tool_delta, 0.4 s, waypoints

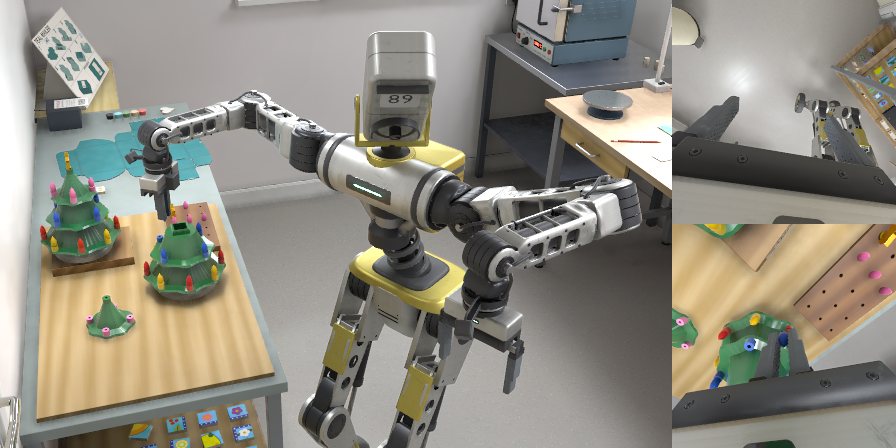R -423 983 1699, 0 100 0, 29 0 96, 12. L 222 837 962, 0 100 0, -74 0 67, 110. Base. Camera 1942, 0 51 86, 100 0 0

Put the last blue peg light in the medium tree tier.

R485444494501500499488 L499501500
